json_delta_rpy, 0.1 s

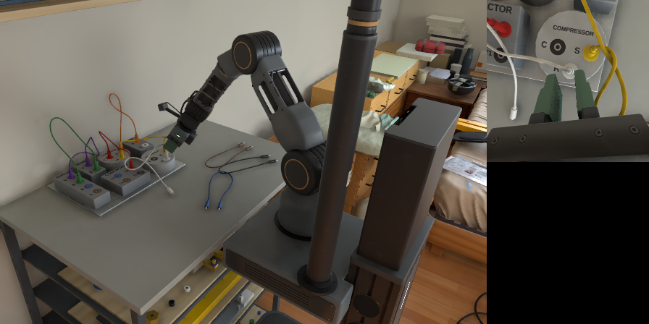R 612 -80 103, 54 17 -83, 35 -94 4, 20. Base. Camera -283 806 772, 48 -72 -50, -82 -58 4

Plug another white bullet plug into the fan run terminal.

{"arm": {"position": {"x": -5.0, "y": 8.1, "z": 12.2}, "rotation": {"roll": -4.4, "pitch": -2.6, "yaw": -4.4}, "grip": 0.33}}
